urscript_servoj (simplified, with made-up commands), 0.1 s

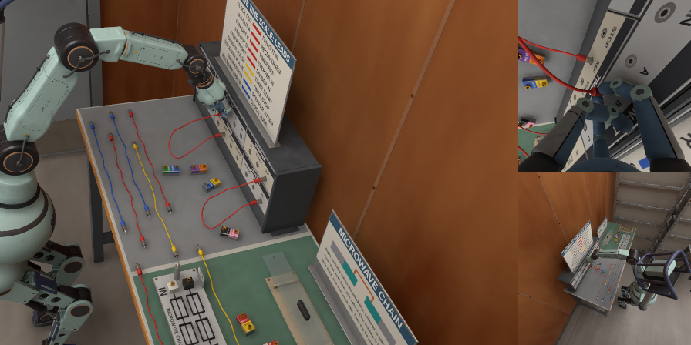R joints -4 15 86 -5 39 7, 618 35 201, 51 0 -86, 86 -1 51, 19, tips 0 28 101, 10 -7 139, -11 -6 140. Torso joints 218. Base. Camera -18 -1400 1418, 36 64 -68, 92 -36 16
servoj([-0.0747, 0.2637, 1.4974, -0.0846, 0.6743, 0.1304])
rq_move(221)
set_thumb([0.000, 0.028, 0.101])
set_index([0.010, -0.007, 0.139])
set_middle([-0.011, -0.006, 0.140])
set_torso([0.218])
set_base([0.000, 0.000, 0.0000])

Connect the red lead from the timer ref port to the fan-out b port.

servoj([-0.0722, 0.2830, 1.4718, -0.0818, 0.6726, 0.1265])
rq_move(247)
set_index([-0.008, 0.001, 0.132])
set_middle([0.007, -0.001, 0.132])
